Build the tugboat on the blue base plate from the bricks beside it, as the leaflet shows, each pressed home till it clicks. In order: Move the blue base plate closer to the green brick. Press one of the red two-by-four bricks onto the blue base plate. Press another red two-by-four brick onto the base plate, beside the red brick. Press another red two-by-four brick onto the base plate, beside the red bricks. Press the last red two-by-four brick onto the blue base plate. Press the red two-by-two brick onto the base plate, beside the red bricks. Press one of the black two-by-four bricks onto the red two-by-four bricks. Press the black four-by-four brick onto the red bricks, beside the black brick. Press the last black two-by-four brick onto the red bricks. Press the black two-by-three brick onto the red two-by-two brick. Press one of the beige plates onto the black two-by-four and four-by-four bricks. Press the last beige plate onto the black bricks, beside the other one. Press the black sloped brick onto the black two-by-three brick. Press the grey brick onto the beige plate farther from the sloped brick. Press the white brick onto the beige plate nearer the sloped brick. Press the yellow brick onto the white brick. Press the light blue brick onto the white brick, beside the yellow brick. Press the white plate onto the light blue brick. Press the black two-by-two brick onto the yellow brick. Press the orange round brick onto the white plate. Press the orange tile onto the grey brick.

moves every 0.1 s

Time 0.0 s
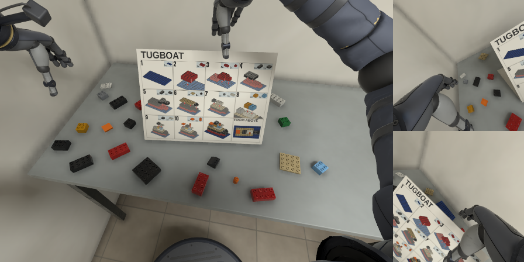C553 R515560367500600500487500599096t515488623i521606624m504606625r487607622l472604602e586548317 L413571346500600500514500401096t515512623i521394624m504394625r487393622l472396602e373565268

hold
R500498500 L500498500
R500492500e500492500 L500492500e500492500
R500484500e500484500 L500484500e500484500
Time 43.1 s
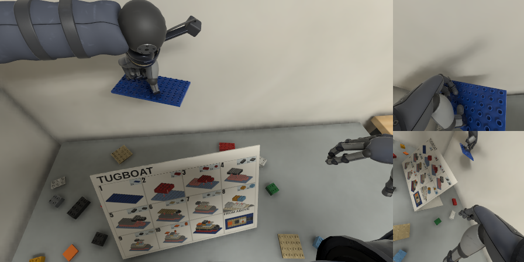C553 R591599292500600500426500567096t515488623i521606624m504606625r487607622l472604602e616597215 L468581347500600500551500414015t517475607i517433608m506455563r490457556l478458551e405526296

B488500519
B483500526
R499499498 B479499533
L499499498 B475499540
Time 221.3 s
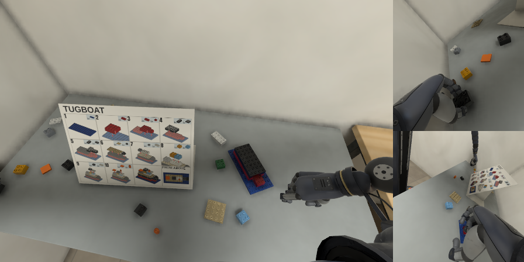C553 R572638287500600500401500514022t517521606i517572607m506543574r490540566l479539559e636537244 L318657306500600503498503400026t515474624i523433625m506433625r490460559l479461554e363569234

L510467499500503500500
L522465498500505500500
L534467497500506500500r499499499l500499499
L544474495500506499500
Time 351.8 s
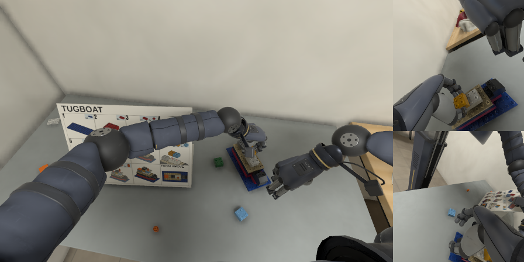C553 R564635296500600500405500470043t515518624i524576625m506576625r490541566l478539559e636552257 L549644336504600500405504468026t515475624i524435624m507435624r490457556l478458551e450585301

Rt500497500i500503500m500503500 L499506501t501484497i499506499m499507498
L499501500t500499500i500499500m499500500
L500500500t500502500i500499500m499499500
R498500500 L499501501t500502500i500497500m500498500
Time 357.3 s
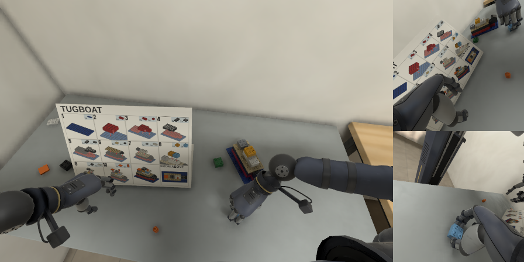C553 R536661285498600498417497445026t515526624i523567625m506567625r490541562l479540556e622583273 L430638289500600500446500416042t515482624i524425625m506425625r490460566l479461560e360556223

R500492499r500500497l500500498
R500483501500501500500
R502475508500502500500r500501497l500501498
R505471516500503500500
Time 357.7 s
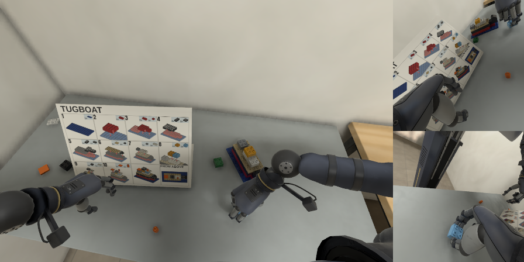C553 R536654286497600499416497446026t515526624i523567625m507567625r490541559l479540553e624580273 L430638289500600500446500416042t515482624i524425625m506425625r490460566l479461560e360556223

R510470528499505500500
R513472538499506500500r500501498l500501498
R515475543500507500500
R516477545500507500500
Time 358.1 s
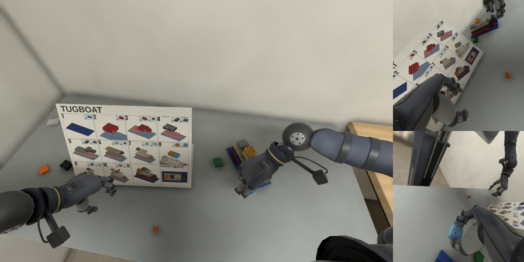C553 R542641302497600498411497454026t515526624i523567625m507567625r490542556l478542551e626574274 L430638289500600500446500416042t515482624i524425625m506425625r490460566l479461560e360556223

R516480545499507499500
R515483543499506499500
R513490538500505500500
R511497533500504500500
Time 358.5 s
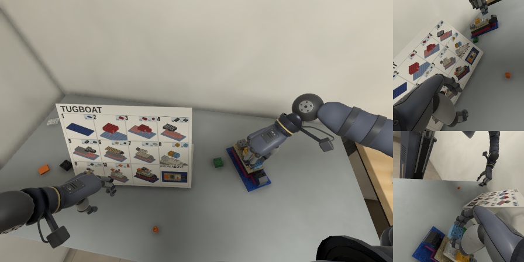C553 R548634320497600497407496463026t515526624i523567625m507567625r490542556l478542551e624573278 L430638289500600500446500416042t515482624i524425625m506425625r490460566l479461560e360556223

R508508522500503499500
R504516511500502499500e496504505
R502517504e498503502
R500513501
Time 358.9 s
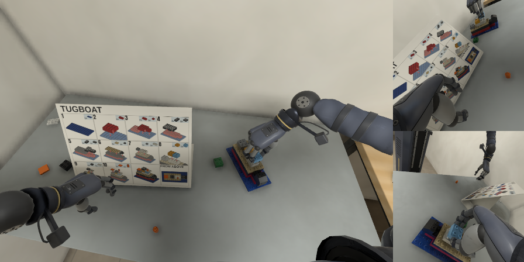C553 R551639327498600497406497466026t515526624i523567625m507567625r490542556l478542551e622575281 L430638289500600500446500416042t515482624i524425625m506425625r490460566l479461560e360556222

R500507499
R500502500
hold
R500500500
hold
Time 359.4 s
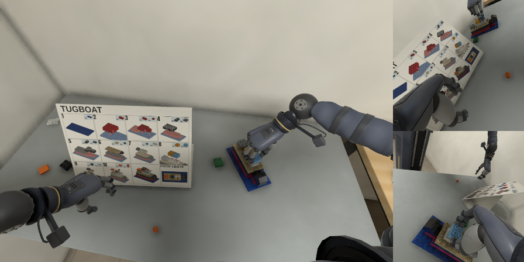C553 R551641327498600497406497466026t515526624i523567625m507567625r490542556l478542551e622576281 L430638289500600500446500416042t515482624i524425625m506425625r490460566l479461560e360556223

R500501500500501501500
R500502500500502501500
R500503500
R500504500
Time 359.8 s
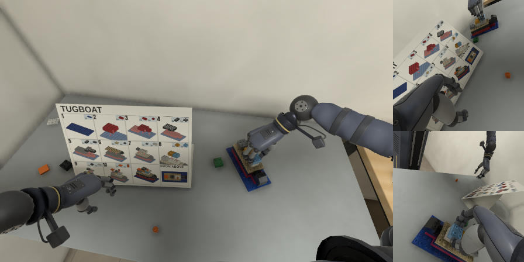C553 R551642327497600497406496467025t515526624i523567625m507567625r490542556l478542551e622576281 L430637289500600500446500416042t515482624i524425625m506425625r490460566l479461560e360556223

R499503502
hold
hold
hold
R502501501
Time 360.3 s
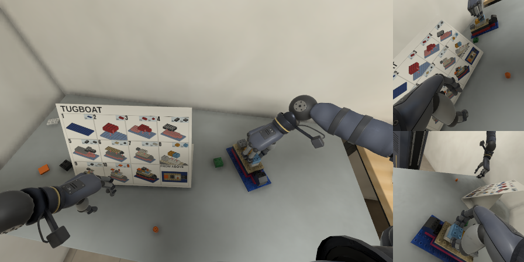C553 R550642328497600497406496467025t515526624i523567625m507567625r490542556l478542551e621577281 L430638290500600500446500416042t515482624i524425625m506425625r490460566l479461560e360556223

R503501501
R501501500t502527491i499485495r500501500
R499502499
R498502499
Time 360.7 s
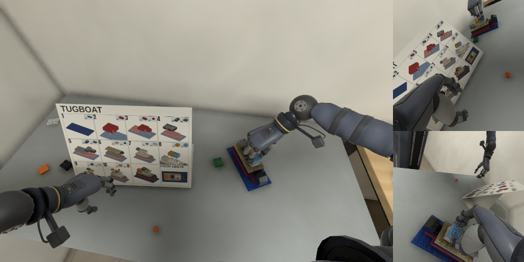C553 R551642328497600497406496467025t515526624i524567625m507567625r490543556l478542551e621577281 L430638289500600500446500416042t515482624i524425625m506425625r490460566l479461560e360556223

R497501499
R498502499500500500500
R500503500
R501505501
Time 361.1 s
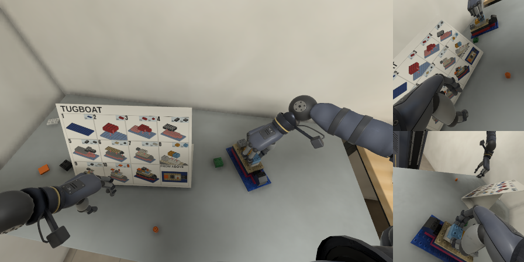C553 R550642328497600498405497468025t515526624i524566625m507567625r490543556l478542551e621577281 L430638290500600500446500416042t515482624i524425625m506425625r490460566l479461560e360556223

R501508500
R501511500
R501511501
R501511500t503529490i497487496
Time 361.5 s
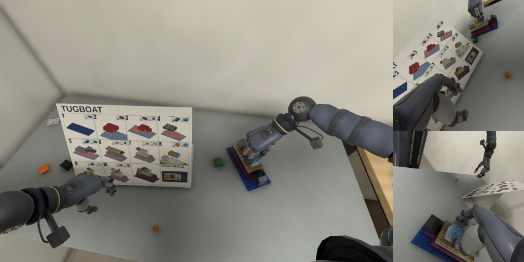C553 R550643328497600498405496468025t515526624i524566625m507566625r490543556l478542551e621578282 L430638290500600500446500416042t515482624i524425625m506425625r490460566l479461560e360556223

L500500501500500500500
hold
R501510501
R501509501t502522493i499490497m499490496 L499500502
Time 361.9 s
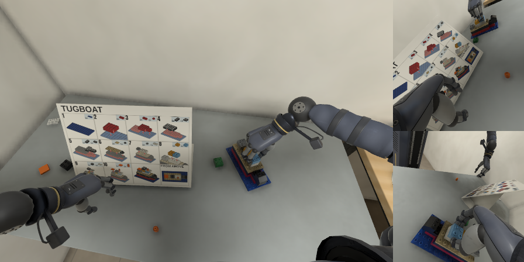C553 R550644328497600498406496467025t515526624i523566625m507567624r490543556l478542551e621578282 L430637290500600500446500416042t515482624i524425625m506425625r490460566l479461560e360556223

R501505501t501507498i500496499m500496499 L490500501500499500500
R501500500t500499500i500501500m500501500 L480500499500497500500
Rt500498500i500502500m500502500 L470499497500496500500
R501500500t500497500i500503500m500503500 L462498495500495500500
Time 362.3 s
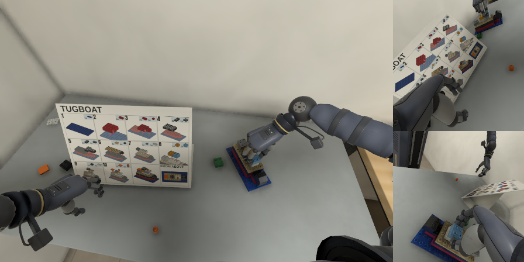C553 R550643327497600497406496467030t515524624i524569625m507569625r490543556l478542551e621577281 L419637288500600500450500413042t515482624i524425625m506425625r490460566l479461560e360551216

Rt500496500i500504500m500503500 L457498494500494500500
R500498500t500494500i500507500m500506500r500499502l500498504 L453499494500493500500e506482476
R500493500i500505500r500498506l500499503 L451500495500492500500
R501485500r500499504l501498506 L451499495500491500500
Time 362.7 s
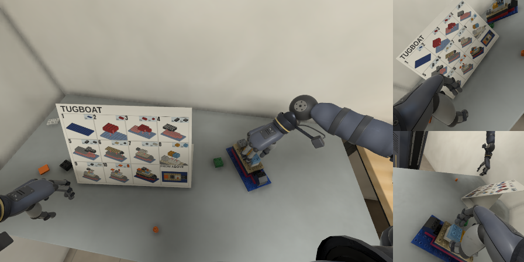C553 R551641328497600497406496467042t515518624i524575625m507575625r490541560l478541554e621577281 L398637286500600500461500408042t515482624i524425625m506425625r490460566l479461560e363543205

R506478498r500499503 L451499493500491500500
R514475496501500499500t500500501m499501501r500498504l500500503 L451498493500491500500
R525476492l500500502 L451498493500491500500
R535478488l500500502 L451498494500491500500
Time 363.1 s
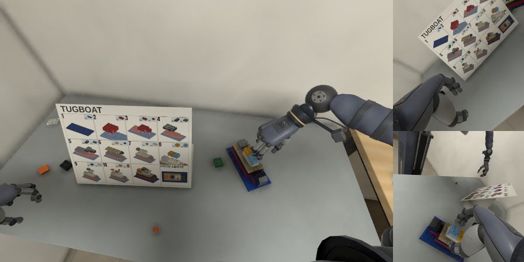C553 R559631325498600499405498467043t515518625i524575625m506576625r490539564l478540558e626570276 L376636283501600500474500403042t515482624i524425625m506425625r490460566l479461560e365536201

R541482486501500499500r500500502l501499502 L451499493500492500500
R543486486 L452499493500492500500
R540489488500500499500r500501501 L452499493500492501500
R535491490500500499500 L453499494500493501500
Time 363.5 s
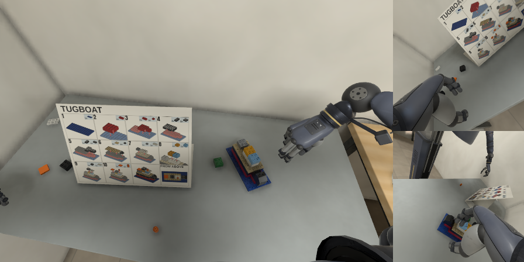C553 R577624320499600500405499468043t515518625i524575625m506576626r490540566l479539559e633559264 L355636280500600500486500401042t515482624i524425625m506425625r490460566l479461560e366540196

R528493492 L457499495500494500500
R521495493 L463499496500495500500
R511497496 L470499496500496501500
L478500497499497501500
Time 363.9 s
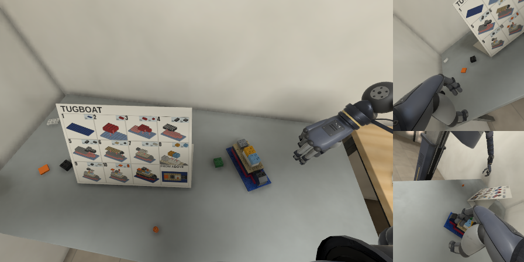C553 R585622317500600500405500468043t515518625i524575625m506576626r490540566l479539559e635553259 L339635278500600501493501400042t515482624i524425625m506425625r490460566l479461560e366543196

L489500499
L497500500500499500500
hold
R501500500
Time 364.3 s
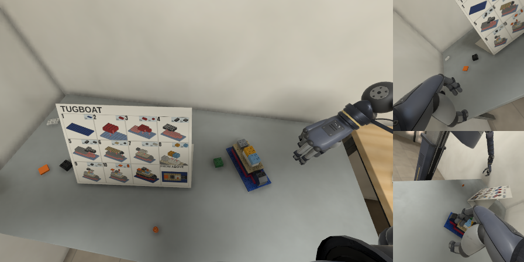C553 R584623317500600500405500467043t515518625i524575625m506576626r490540566l479539559e635554259 L338635278500600500494500400042t515482624i524425625m506425625r490460566l479461560e366544196

L501500501 B501500501
B509500500
L500500501 B523500500
B537500500
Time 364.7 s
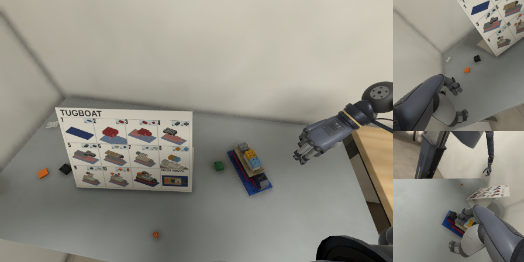C552 R585622318500600501405500467043t515518625i524575625m506576626r490540566l479539559e635554259 L338635279500600501494501400042t515482624i524425625m506425625r490460566l479461560e366544196

B548500499
B553500499
B553500499
B547500499
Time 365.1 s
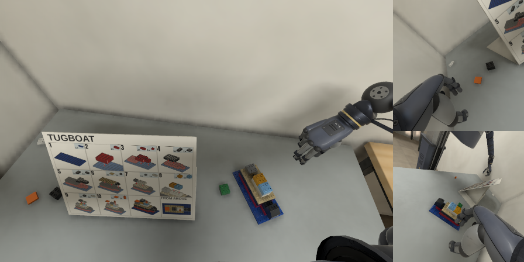C553 R585623317500600500405500467043t515518625i524575625m506576626r490540566l479539559e635554256 L338635278500600500494500400042t515482624i524425625m506425625r490460566l479461560e366544193

B536500499
B522500500
B508500497
B500500485
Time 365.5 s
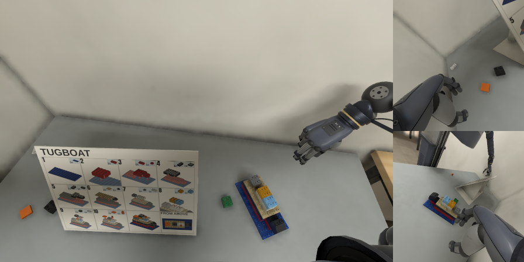C553 R585623317500600499405500467043t515518625i524575625m506576626r490540566l479539559e635554259 L338635277500600500494500400042t515482624i524425625m506425625r490460566l479461560e366544195

B499500468
R502500498 L501499501 B500500452
R502501501500501500500 B500500443
L501501503500501500500 B500500442
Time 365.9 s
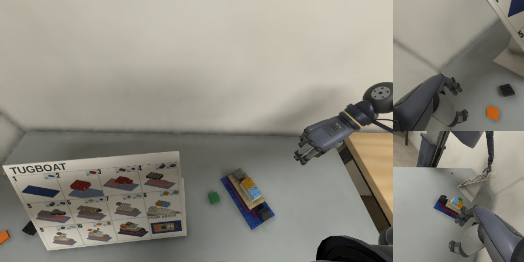C553 R585623316500600500405500468043t515518625i524575625m506576626r490540566l479539559e634553261 L338635278500600500494500400042t515482624i524425625m506425625r490460566l479461560e366544193

R500500499 L501500500 B500500449
L500499498500500500500 B500500462
R499500500 B500500479
L499501499
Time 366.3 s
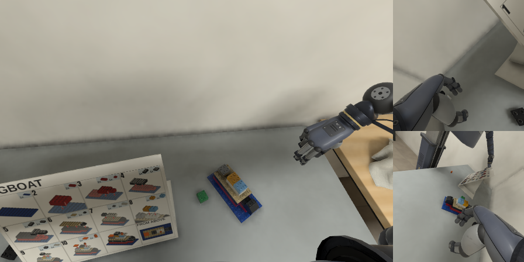C553 R585623317500600500405500468043t515518625i524575625m506576626r490540566l479539559e634553259 L338635278500600500494500400042t515482624i524425625m506425625r490460566l479461560e365544197

R498500502500499500500 L498501499
L499500499
hold
hold
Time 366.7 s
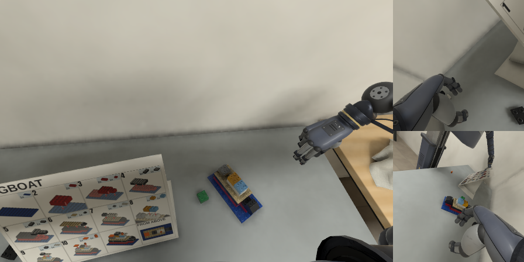C553 R585623317500600500405500467043t515518625i524575625m506576626r490540566l479539559e635554259 L338635278500600500494500400042t515482624i524425625m506425625r490460566l479461560e366544196

hold
hold
Lt500501500i499497501m500501500
Lt500508501i498489502m499511494
Lt500519501i496481501m499527476
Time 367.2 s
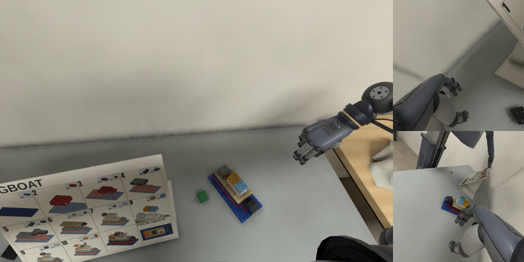C553 R585623317500600500405500467043t515518625i524575625m506576626r490540566l479539559e635554259 L338635278500600500494500400046t515486625i523418627m506431621r490460566l479461560e366544196

Lt500523500i493475498m500530463
Lt500522498i494483498m501519459
Lt500514497i495489497m501505476
Lt500507498i498496499m501501490
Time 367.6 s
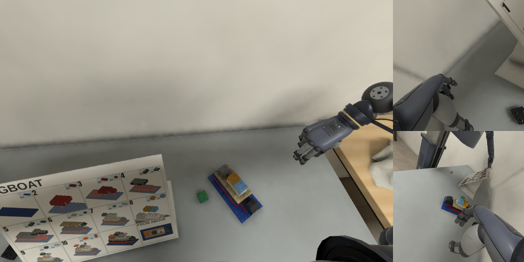C553 R585623317500600500405500467043t515518625i524575625m506576626r490540566l479539559e635554259 L338635278500600500494500400069t515511623i516396624m506456579r490460566l479461560e366544196

Lm500500495
hold
hold
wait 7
L500499501t500498501i500501500
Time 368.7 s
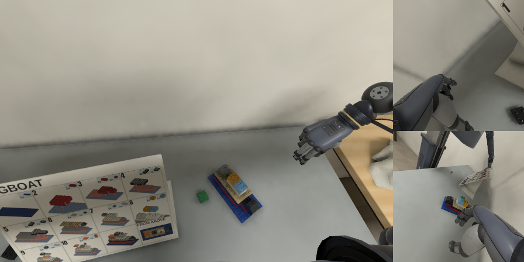C553 R585623317500600500405500467043t515518625i524575625m506576626r490540566l479539559e635553259 L338635278500600500494500400072t515512623i515394624m506456574r490460566l479461560e366544196

L502491506500497501500t500485502i500509502
L504483513500493502500t500483499i500511501
L504476519499490502500i499515496
L501473525499487503500t500492494i499512493
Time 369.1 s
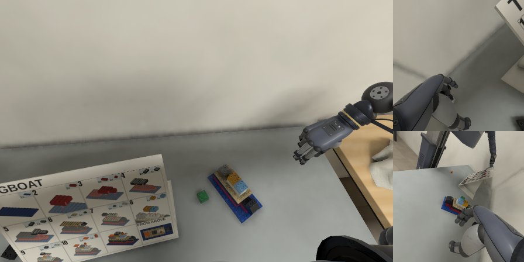C553 R585623317500600500405500467043t515518625i524575625m506576626r490540566l479539559e635554259 L339628283498600500503500400049t515496623i515407625m506456574r490460566l479461560e366539197

L493477530500485504500t501491488i501514484
L484485531500483503500t501490485i502512486
L473498526500482503500t501490488
L465512520499483504500t499495497i500503499m500500499r500500499l500500499
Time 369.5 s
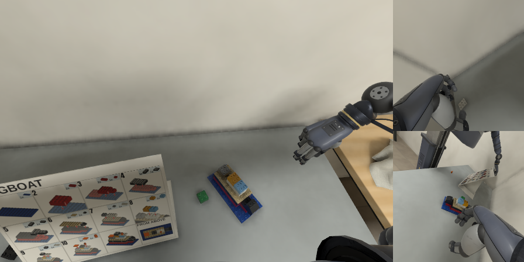C553 R585623317500600500405500467043t515518625i524575625m506576626r490540566l479539559e634553259 L332622295493600498528500404029t516484609i517424608m506456574r490460566l479461560e363538206

L461522515499485504500t500499498i500501499m500501500r501500500l500501500
L461529511499488503500t500499499m500501500r500500501l500501500
L464534508500493502500m500500501r500500501l500500501
L469538506
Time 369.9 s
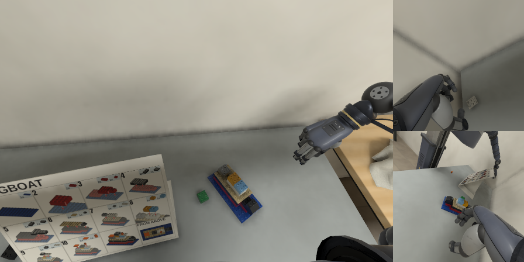C553 R585623317500600500405500467043t515518625i524575625m506576626r490540566l479539559e635553259 L315634301490599495544500410026t516482607i517425607m506457574r490460566l479462560e360550217

L475540505m500499500l500499500
L481540504
L488537502
L492533501
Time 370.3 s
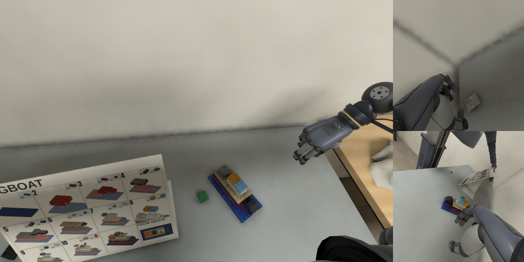C553 R585623317500600500405500467043t515518625i524575625m506576626r490540566l479539559e635553259 L307651303490599495544500410026t516481607i517425607m506456574r490460566l478461560e361563227

L495528500
L498523499
L500517500
L500512500
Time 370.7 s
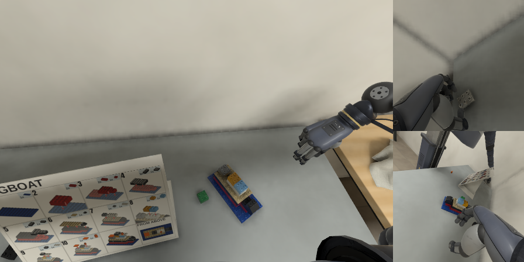C553 R585623317500600500405500467043t515518625i524575625m506576626r490540566l479539559e635553259 L306662303489599495544500410026t516481607i517425607m506456574r490460566l478461560e363571232

L499506500
hold
hold
hold
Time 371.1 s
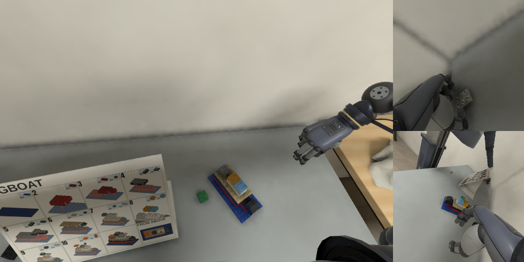C553 R585623317500600500405500467043t515518625i524575625m506576626r490540566l479539559e635553259 L306663303489599495544500410026t516481607i517425607m506456574r490460566l478461560e363572232

L500502500499499500500
L500504500
L500506500
L500506500
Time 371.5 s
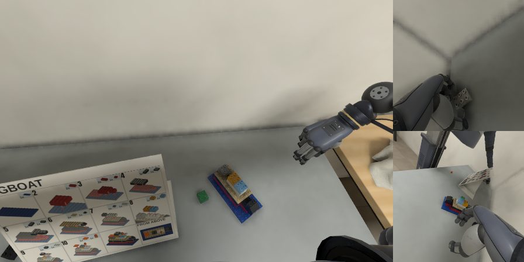C553 R585623317500600500405500467043t515518625i524575625m506576626r490540566l479539559e635554259 L306665303489599494545500411026t516481607i517425607m506456574r490460566l478461560e364574233

L500505500
L500503500
L500502500
hold
